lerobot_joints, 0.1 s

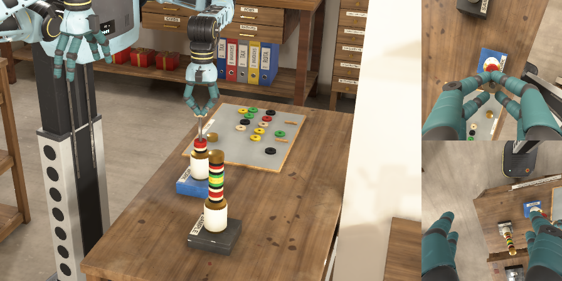R joints 171 81 -138 114 -67 115 123, 344 -380 452, 0 0 -100, 0 100 0, 112, tips 19 -66 131, 19 66 131, -19 66 131, -19 -66 131. L joints 85 6 -85 80 83 -86 100, 470 -75 250, 5 -11 -99, -90 -44 0, 0, tips 20 6 128, 19 -8 129, -19 -11 129, -19 13 130. Torso joints 869. Base. Camera 1265 -1345 953, -45 76 -47, 85 52 1
{"right_j1.pos": 171.0, "right_j2.pos": 81.2, "right_j3.pos": -138.1, "right_j4.pos": 114.3, "right_j5.pos": -66.8, "right_j6.pos": 115.2, "right_j7.pos": 123.5, "right_grip.pos": 100, "right_thumb_x.pos": 18.6, "right_thumb_y.pos": -65.9, "right_thumb_z.pos": 131.1, "right_index_x.pos": 18.6, "right_index_y.pos": 65.8, "right_index_z.pos": 131.2, "right_middle_x.pos": -18.6, "right_middle_y.pos": 65.8, "right_middle_z.pos": 131.2, "right_ring_x.pos": -18.6, "right_ring_y.pos": -65.7, "right_ring_z.pos": 131.2, "left_j1.pos": 84.7, "left_j2.pos": 5.8, "left_j3.pos": -85.0, "left_j4.pos": 80.2, "left_j5.pos": 83.0, "left_j6.pos": -86.3, "left_j7.pos": 99.8, "left_grip.pos": 0, "left_thumb_x.pos": 20.2, "left_thumb_y.pos": 5.8, "left_thumb_z.pos": 127.8, "left_index_x.pos": 18.6, "left_index_y.pos": -7.9, "left_index_z.pos": 128.7, "left_middle_x.pos": -18.6, "left_middle_y.pos": -10.5, "left_middle_z.pos": 128.9, "left_ring_x.pos": -18.6, "left_ring_y.pos": 12.9, "left_ring_z.pos": 130.2, "t1.pos": 869.3, "forward.pos": 0.0, "left.pos": 0.0, "turn_left.pos": 0.0}

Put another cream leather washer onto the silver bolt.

{"right_j1.pos": 171.0, "right_j2.pos": 81.3, "right_j3.pos": -138.1, "right_j4.pos": 114.3, "right_j5.pos": -66.8, "right_j6.pos": 115.3, "right_j7.pos": 123.5, "right_grip.pos": 100, "right_thumb_x.pos": 18.6, "right_thumb_y.pos": -65.8, "right_thumb_z.pos": 131.2, "right_index_x.pos": 18.6, "right_index_y.pos": 65.7, "right_index_z.pos": 131.2, "right_middle_x.pos": -18.6, "right_middle_y.pos": 65.7, "right_middle_z.pos": 131.2, "right_ring_x.pos": -18.6, "right_ring_y.pos": -65.7, "right_ring_z.pos": 131.2, "left_j1.pos": 83.6, "left_j2.pos": 5.3, "left_j3.pos": -85.9, "left_j4.pos": 79.1, "left_j5.pos": 82.3, "left_j6.pos": -85.7, "left_j7.pos": 99.4, "left_grip.pos": 0, "left_thumb_x.pos": 18.5, "left_thumb_y.pos": -0.5, "left_thumb_z.pos": 124.4, "left_index_x.pos": 18.6, "left_index_y.pos": 7.6, "left_index_z.pos": 120.5, "left_middle_x.pos": -18.6, "left_middle_y.pos": 5.6, "left_middle_z.pos": 120.6, "left_ring_x.pos": -18.6, "left_ring_y.pos": -7.3, "left_ring_z.pos": 120.2, "t1.pos": 869.4, "forward.pos": 0.1, "left.pos": -0.1, "turn_left.pos": 0.0}
